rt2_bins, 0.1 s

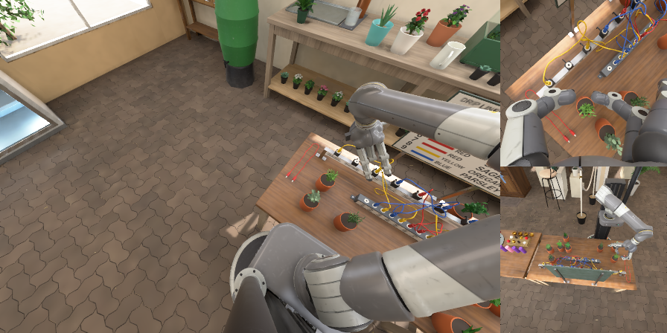R 585 38 285, 25 -39 -89, -77 -64 7, 25, tips 0 -25 158, 30 125 156, 0 23 160, -30 125 156. Base. Head 35 61. Camera -6 195 857, 40 28 -87, 57 -82 0

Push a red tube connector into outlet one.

0 121 142 122 135 136 136 214 128 128 128 128 128 128 128 128 128 128 128 128 128 128 128 128 128
